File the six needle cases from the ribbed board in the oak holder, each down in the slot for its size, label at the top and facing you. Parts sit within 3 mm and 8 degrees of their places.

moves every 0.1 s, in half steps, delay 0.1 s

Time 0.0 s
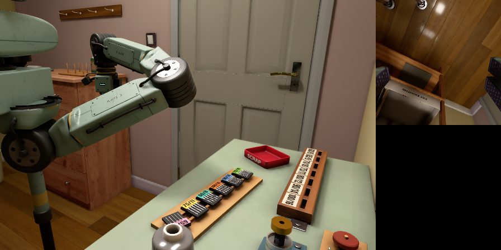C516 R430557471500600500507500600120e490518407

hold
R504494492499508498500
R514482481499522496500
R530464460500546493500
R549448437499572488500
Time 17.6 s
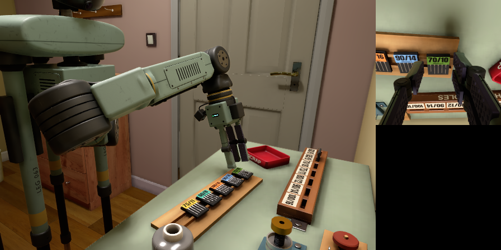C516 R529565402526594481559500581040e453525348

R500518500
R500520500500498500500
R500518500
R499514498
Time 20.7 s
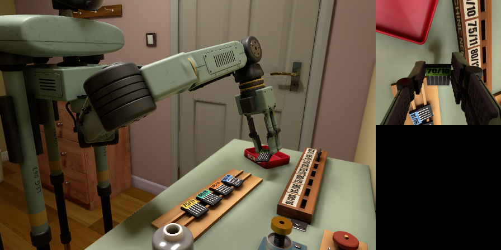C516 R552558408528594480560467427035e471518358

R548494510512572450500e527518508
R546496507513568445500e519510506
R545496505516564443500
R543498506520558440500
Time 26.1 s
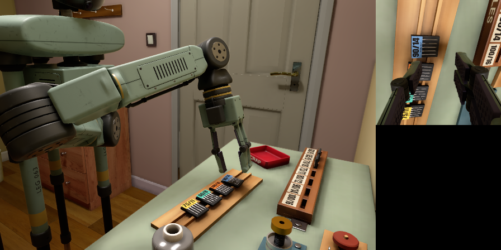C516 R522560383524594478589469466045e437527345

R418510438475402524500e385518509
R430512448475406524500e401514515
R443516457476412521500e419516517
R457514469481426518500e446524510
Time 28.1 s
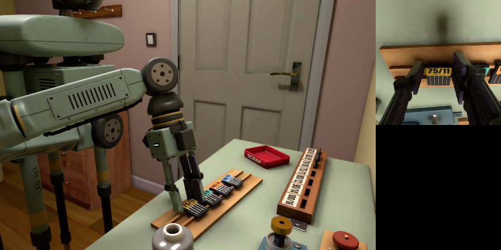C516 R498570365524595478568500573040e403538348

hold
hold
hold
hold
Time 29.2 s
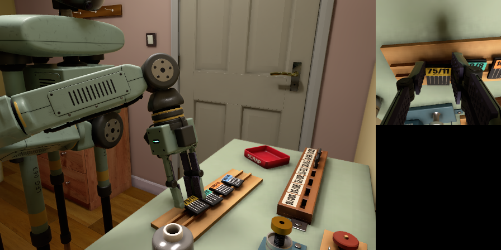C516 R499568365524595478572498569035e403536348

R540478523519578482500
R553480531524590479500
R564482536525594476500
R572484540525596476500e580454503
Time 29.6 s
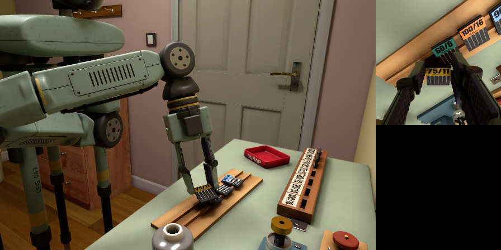C516 R507563370523595478596481520035e412525348

R578484543525596476500e598474498
R583486547525596476500e611494496
R585488549523596474500e608490505
R585490546520590469500e595498507
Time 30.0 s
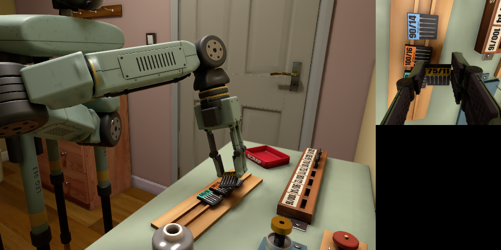C516 R524559379523595478579468448035e433519348

R584490544517584461500e582502509
R578494539514574454500e567516505
R573496535511568446500e552512505
R568498531512560443500e545516505
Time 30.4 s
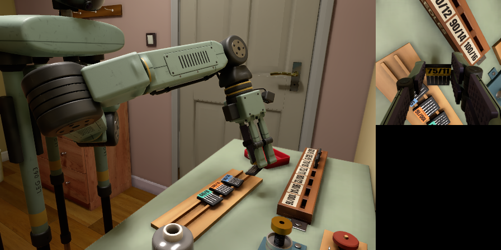C516 R542557389533590473523464410035e452519350

R565496528514558439500e553532502
R563498524518554439500e551534504
R562500523520548438500e545524508
R561500521513538438500e544520511
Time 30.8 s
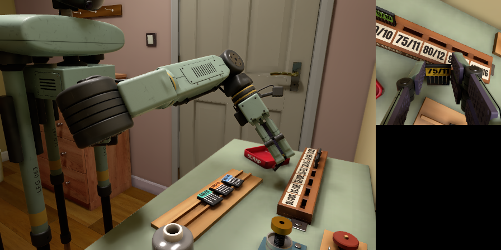C516 R556557395555575462469476408035e463524351

R559502518503522442500
R557506509492510447500
R548508503484500455500
R533508499485498471500
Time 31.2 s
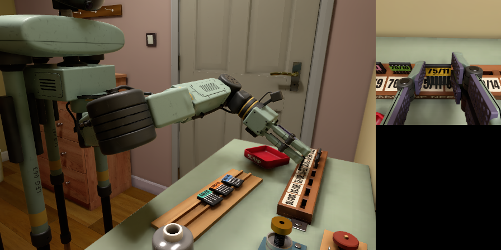C516 R570557398574548452446499416035e472528354

R518506497490498485500
R508502497495498493500
hold
hold
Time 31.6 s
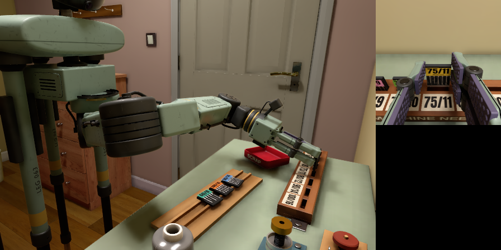C516 R575558398580533450447500415035e475530355

R500500500
R500502500
R500504500
R500508500500502500500
R500510500
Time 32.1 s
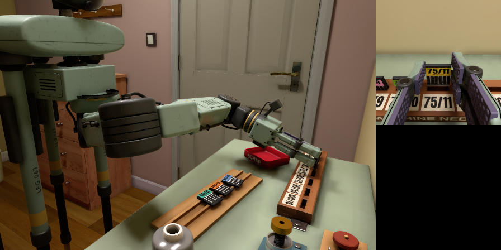C516 R575559398580533450447500415035e475530354

R500512500
R498510501
R498510501
R500510500
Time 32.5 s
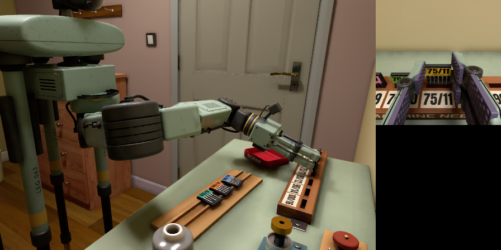C516 R575561398580533450447500415035e476531355

R500514500500500500500
R500512500
R500510500
R500510500
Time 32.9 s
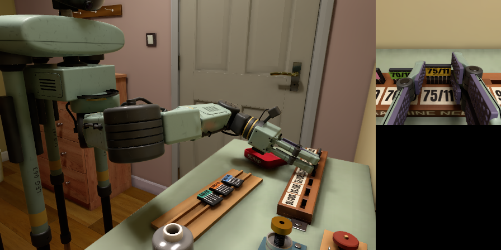C516 R575564398580532450447500415035e476532355

R500510500
hold
hold
R500502500500500500510
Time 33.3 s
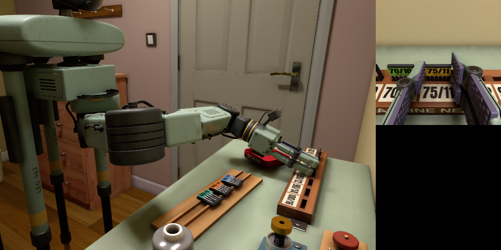C516 R575565398580532450447500415035e476533354

R500502500500500500503
R500500500
R495496503e498490501
R489494505498500501500
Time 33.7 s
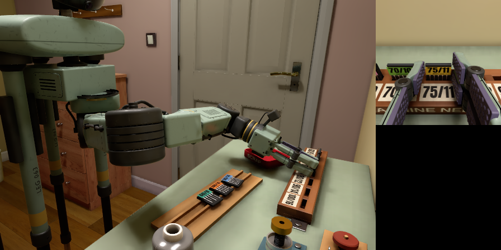C516 R575566399580532450447500415038e477534354

R481492511496498508500
R473490514493494515507
R469488512483486531500
R465490509473478548500
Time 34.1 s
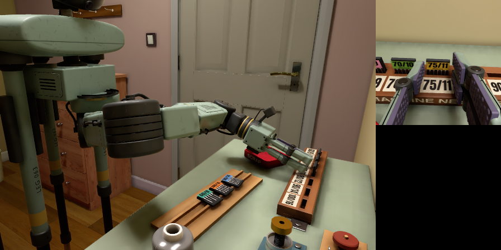C516 R571564401579535450449495414038e475530355

R458490502467472562500e468470496
R453492496466466567500e471508483
R448496488467458569500e459502480
R441496482469452568500e449482486
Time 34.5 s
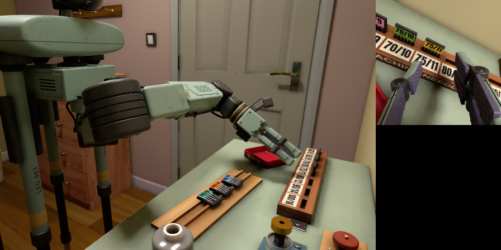C516 R562562401570556455477458412045e469524354

R437494476472448565500e442478487
R432496472476444563500e442488487
R430498468480442560500e443500484
R427498465485438559500e445508484
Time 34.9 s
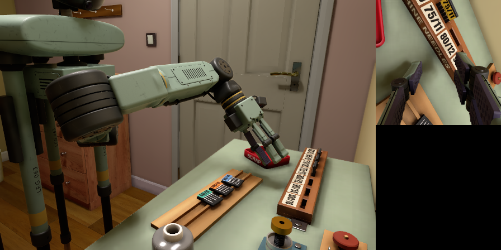C516 R548561397552578465535443426045e457520351

R428498462487434555500e450516484
R424500457488428552495e451524482
R420504455484424543500e447532483
R418506452479416536500e423520487
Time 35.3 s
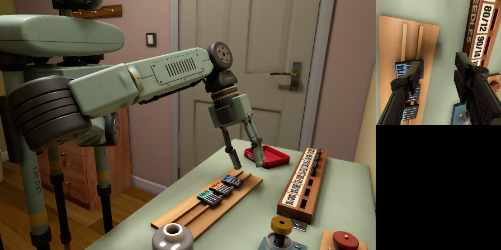C516 R532560389532592477585461463045e445524347

R418508452474408530500e411514494
R422510454474404525500e402512499
R434514461474406523500e412518503
R447516469476412521500e427514507
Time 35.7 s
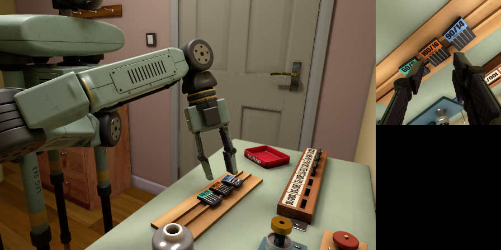C516 R514562379525594479593482531040e426528345

R465514481483432517500e446500510
R480508489488458511500e468496507
R491504494495478506500e488500504
hold
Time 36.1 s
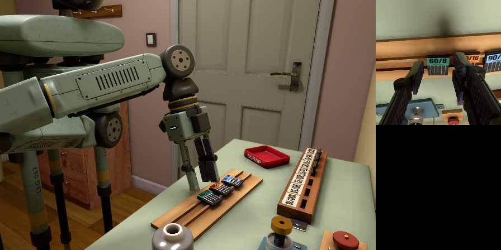C516 R506564374525594479567499574040e413530346

hold
R500500500
R500500500500504500510
R504500502504514499500
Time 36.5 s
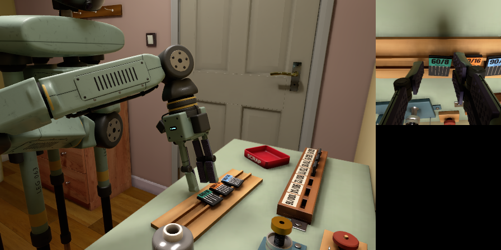C516 R506565374525595479565500576040e413530347

R508500504509528499500
R515498507519550499500
R520498508526570499500
R524498510526582499500
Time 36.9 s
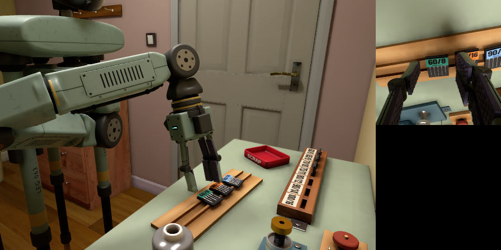C516 R507564375521596482580494559050e416527347

R525500512526588502500
R525500512524590503500e544474504
R525502512522592504500e546488500
R524502510519588506500e544486504
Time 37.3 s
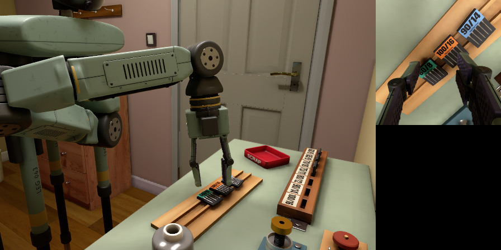C516 R513564377510599490599489498050e424519348

R521504510516582509500e545502498
R517502507510564508500e535508495
R511502505506540505500
R504500502504520502500
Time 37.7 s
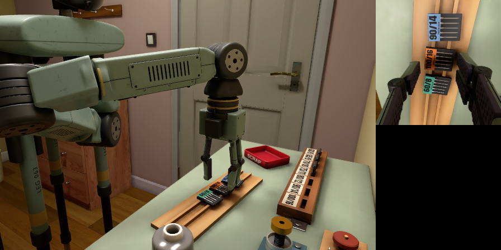C516 R517565379501600499581498442050e433519348

hold
hold
hold
R500506500
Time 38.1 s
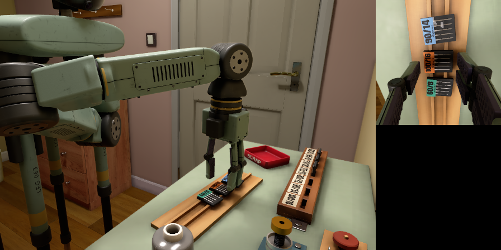C516 R518565380500600500576500435050e434518348

R501512502
R501518502497498499500
R500520500
R500518500500500500500
